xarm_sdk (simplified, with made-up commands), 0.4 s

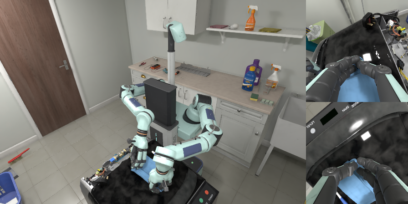R -602 -368 1016, 1 17 -99, -80 60 9, 0, tips 0 -9 178, 15 9 179, -15 8 179. L -607 -190 1044, -55 -15 -82, 10 97 -24, 0, tips 0 7 177, 15 -1 176, -15 -11 180. Camera -961 -733 1869, 59 60 -54, 69 -73 -6
right.set_servo_cartesian([-601.6, -368.4, 1016.0, 174.5, 7.8, -127.6])
right.set_gripper_position(0)
right.move_thumb(0.0, -8.8, 177.7)
right.move_index(15.2, 8.6, 178.6)
right.move_middle(-15.2, 8.4, 178.9)
left.set_servo_cartesian([-607.1, -189.6, 1044.3, -163.7, -31.0, 165.8])
left.set_gripper_position(0)
left.move_thumb(0.0, 7.1, 176.9)
left.move_index(15.2, -0.6, 176.5)
left.move_middle(-15.2, -10.7, 179.8)

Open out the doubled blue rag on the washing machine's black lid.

right.set_servo_cartesian([-636.3, -372.8, 996.6, 174.7, 7.2, -127.5])
right.move_thumb(0.0, 17.9, 163.3)
right.move_index(15.2, -10.9, 169.2)
right.move_middle(-15.2, -11.5, 169.5)
left.set_servo_cartesian([-639.1, -187.3, 1027.8, -161.1, -31.2, 165.6])
left.move_thumb(0.0, -17.6, 163.2)
left.move_index(15.2, 14.0, 168.9)
left.move_middle(-15.2, 13.3, 168.7)
